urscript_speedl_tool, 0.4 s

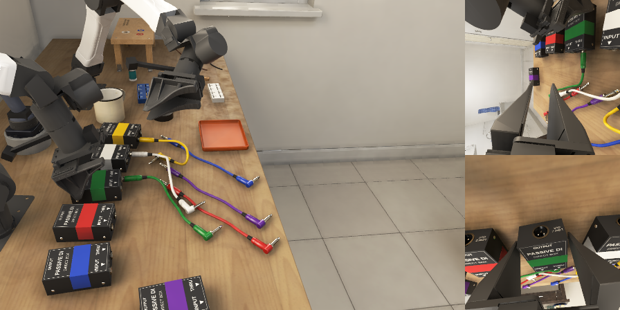R -304 515 627, 33 94 8, -21 -1 98, 75. L -162 386 727, -24 42 -88, 12 91 40, 27. Camera 548, 3 56 83, 100 -5 0

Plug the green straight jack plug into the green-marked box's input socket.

speedl(in_tool([0.008, 0.000, 0.032, 0.00, 0.00, 0.00]), a=5) # right
rq_move(1) # right
speedl(in_tool([0.000, 0.000, 0.000, 0.00, 0.00, 0.00]), a=5) # left
rq_move(162) # left
